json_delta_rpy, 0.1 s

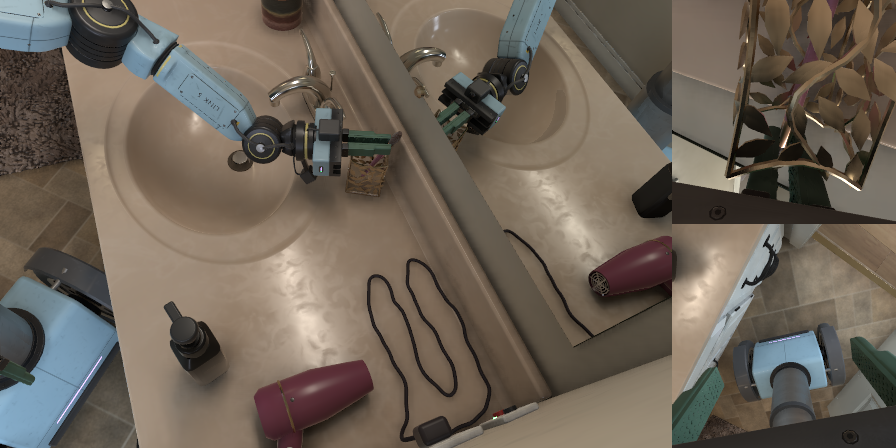R 427 -68 210, 0 0 -100, 0 -100 0, 110. L 668 554 120, 93 37 5, -37 93 4, 10. Camera 761 14 813, -13 46 -88, 91 40 7

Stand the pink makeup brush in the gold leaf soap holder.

{"left": {"grip": 0.25}}
